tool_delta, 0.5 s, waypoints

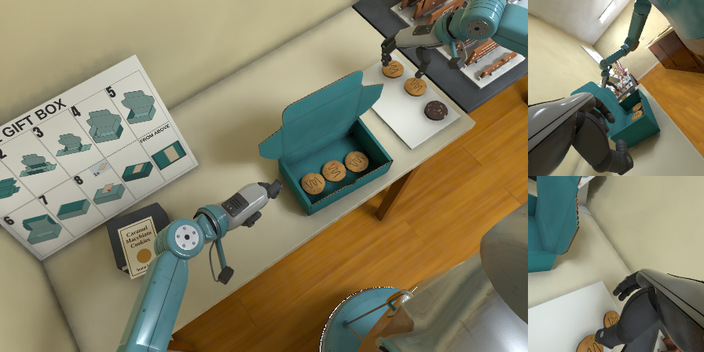R 280 802 638, 0 100 -1, -84 1 54, 65, tips 15 6 124, 21 87 125, 4 87 125. L -44 781 288, 30 91 29, -66 42 -63, 22, tips 17 -21 107, 17 -73 107, 7 -44 74. Base. Camera 900, -6 91 41, 100 6 0

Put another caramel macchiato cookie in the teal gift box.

R446536501500499477499t500500500i500500500m500500500 L500500500500500500499t500500500i500500500m500500500 B500500500
